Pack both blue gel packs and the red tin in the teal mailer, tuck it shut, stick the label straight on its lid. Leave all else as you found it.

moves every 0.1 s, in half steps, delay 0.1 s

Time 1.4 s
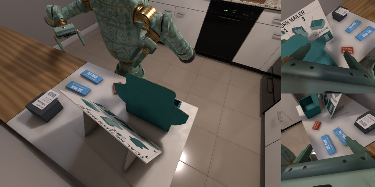C550 R404615436547566441424498435110e341613520 L490603383437566460482538591110e569620425

hold
R500480500
R500452500
R500434500 L502498501
R500430500
R500446500
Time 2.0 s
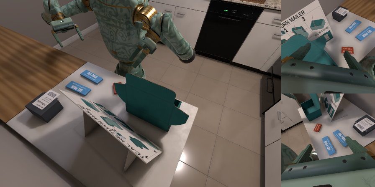C550 R404605436547566441424497435110e340608517 L490603383437566460482538591110e569620425

hold
R502494501
hold
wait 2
R500500500
B499503500
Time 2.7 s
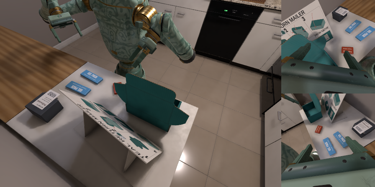C550 R405600436548566442424497435110e339604514 L490603383437566460482538591110e569620425

B498507501
L503500500 B496511502
B494516503
B492521504
B491525504
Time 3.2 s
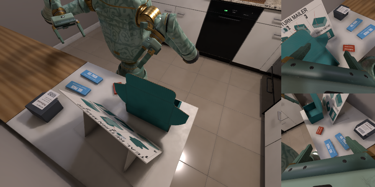C550 R411601434548566442424498435110e344604512 L496603382437566459481538591110e574620425

B490529505
B488533505
B486536506
B485539507
B485542507
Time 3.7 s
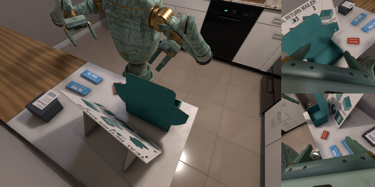C550 R430600427549566443426497433110e361604505 L517603377438566458479538590110e592620422

B484545507
B483546508
B482548508
B482549508
B482550508
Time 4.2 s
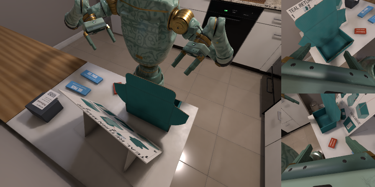C550 R458600419551566444428497431110e386604495 L546603371439566456477538590110e619620418

B482550508
B482549508
B482548509
B482547508
B483546508
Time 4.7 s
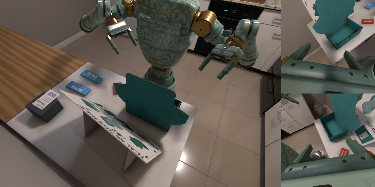C550 R488600411552566446430497429110e413604484 L577603366441566455474538589110e649620415

B484544507
B485541507
B487538506
B488535506
B488531505
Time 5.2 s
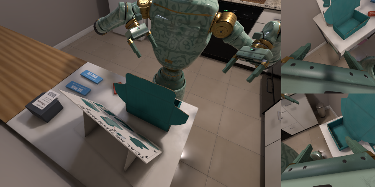C550 R513600405554566447431497427110e437604476 L603603362442566453472538588110e675620413

B490527505
B492523504
B493519503
B494515502
B496510502
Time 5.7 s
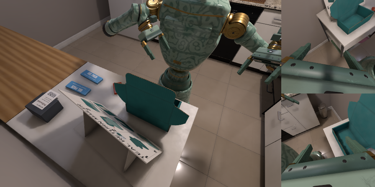C550 R528601401554566448433497426110e452604471 L619603360442566452471538588110e691620412

B498505501
hold
hold
hold
hold
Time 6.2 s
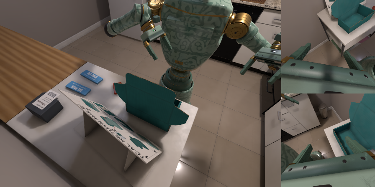C550 R530600401555566448433497426110e455604471 L621603360442566452470538588110e694620412

hold
hold
R500504500 L500504500
R500518500e493510499 L500518500e506508505
R498536499e487522497 L498534499e510518506
R498548499501500498500e484536494 L497552495503500500500e512526508
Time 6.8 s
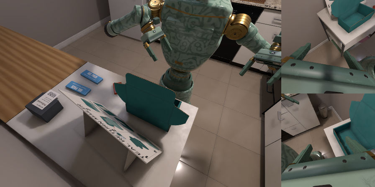C550 R530604401555566448433497426110e455605471 L621606360443566452470538588110e694621413

R498554499e487544494 L495566488505500497500e506534505
R500552500e488544492 L493568486505500497500e498540496
R502548501e488542490 L492566488505500497500e494544492
R502542501e489540488 L493560489505500497500e493542489
R502538501e489538488 L493558489505500497500e495540490
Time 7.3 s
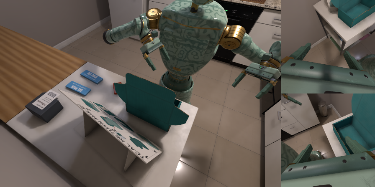C550 R530618400555566448433498426110e451616469 L619623357444570456471534590110e695630413

R500536503e489536488 L495554490505500497500e495538490
R500530503e489532485 L497546492e495536488
R502516504e490522484 L497528495501500498500e495528485
hold
R503498503499500502500
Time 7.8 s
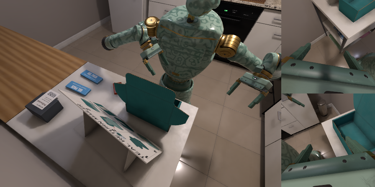C550 R530625401555566448433498426110e448625465 L618635354446573458472532591110e694640410

hold
R500502500
hold
R478504505505498504476
R434514515513498516500
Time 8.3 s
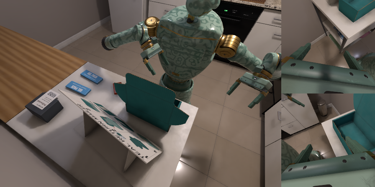C550 R529625401554566448433497426110e448625465 L618635354446573458472532591110e694640409

R398520523520498525500
R384522527523496528500
R384522527523496528500
R384524527525496529500
R383522526525496529500
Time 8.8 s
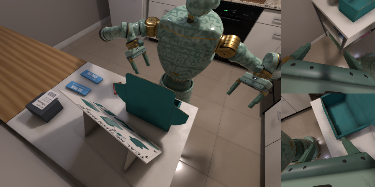C550 R503630407539585463436496423086e443616478 L618635354446573458472532591110e694640410

R382522528525496529500
R383520529524496531500
R383520529524498531500
R382518528525498532500
R380518529526496531500
